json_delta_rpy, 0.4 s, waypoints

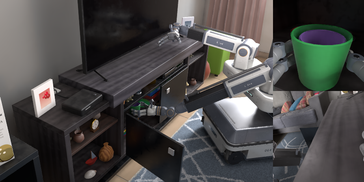R 555 -308 679, 48 87 -14, 84 -50 -22, 126, tips 0 -75 146, 12 74 147, -12 74 147. L 830 -79 317, 89 -44 -7, -44 -90 0, 65, tips 0 44 145, 12 -39 146, -12 -38 146. Camera 1143 1556 1377, -17 -86 -49, -98 18 2

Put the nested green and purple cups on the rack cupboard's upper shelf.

{"right": {"position": {"x": 0.0, "y": 0.2, "z": 0.0}}, "left": {"position": {"x": -0.1, "y": 0.3, "z": -8.8}, "grip": 0.40, "thumb": {"thumb_x": 0.0, "thumb_y": -9.8, "thumb_z": -0.8}, "index": {"index_x": 0.0, "index_y": 8.8, "index_z": -0.9}, "middle": {"middle_x": 0.0, "middle_y": 8.0, "middle_z": -1.0}}}
